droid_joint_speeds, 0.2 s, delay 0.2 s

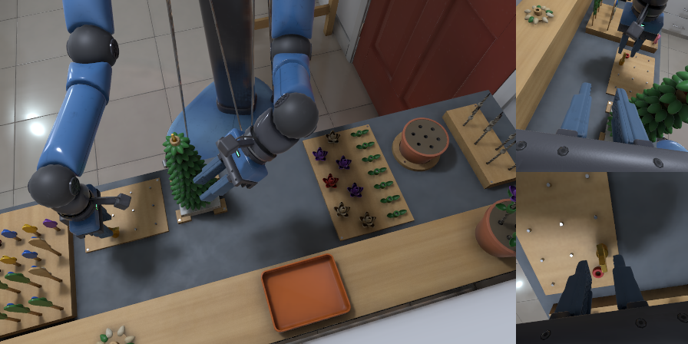R joints -6 39 59 0 -98 74, 654 -152 76, 0 0 -100, 93 38 0, 28. L joints 5 18 106 47 -93 132, 599 96 234, 40 -70 -60, -87 -50 0, 28. Torso joints 641. Base. Camera 867 241 883, -43 -7 -90, -12 99 -2

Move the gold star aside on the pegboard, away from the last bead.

[0.00, 0.01, -0.23, 0.00, 0.22, 0.00, 0.70, 0.00, 0.00, 0.01, 0.00, 0.00, 0.00, 0.70, 0.000, 0.000, 0.000, 0.00]
